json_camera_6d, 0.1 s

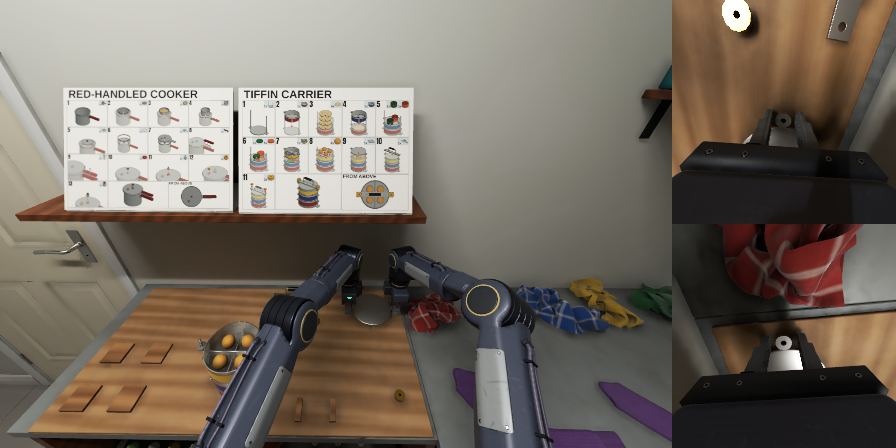R 206 295 855, 0 85 52, -2 52 -85, 38. L 42 294 858, 0 86 52, 1 -52 86, 31. Base. Head 0 31. Camera 722, 0 -86 -51
{"right": {"position": [0.206, 0.295, 0.855], "rotation": [1.000, 0.009, -0.013, -0.016, 0.521, -0.853], "gripper": 0.038}, "left": {"position": [0.042, 0.294, 0.858], "rotation": [-1.000, -0.003, 0.005, 0.006, -0.516, 0.857], "gripper": 0.031}, "base": [0.000, 0.000, 0.000], "head": [0.001, 0.537]}

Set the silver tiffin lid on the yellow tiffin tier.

{"right": {"position": [0.207, 0.295, 0.856], "rotation": [1.000, 0.009, -0.014, -0.017, 0.520, -0.854], "gripper": 0.000}, "left": {"position": [0.042, 0.294, 0.858], "rotation": [-1.000, -0.002, 0.007, 0.007, -0.517, 0.856], "gripper": 0.000}, "base": [0.000, 0.000, 0.000], "head": [-0.002, 0.540]}
